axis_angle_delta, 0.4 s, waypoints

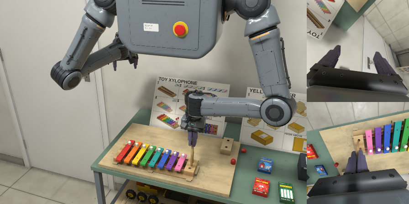R 91 -64 188, 0 0 -100, 0 100 0, 7. L 348 365 394, 39 28 -88, -57 82 1, 94. Base. Camera -971 -314 944, 83 33 -46, 36 -93 -3

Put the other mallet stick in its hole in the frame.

right position: -0.4 0.5 -0.3; rotation: 0.74 0.56 0.36 0.2; gripper: 0.0
left position: 0.0 0.0 0.0; rotation: -0.96 -0.14 -0.23 0.1
base: 0.0 0.0 0.0
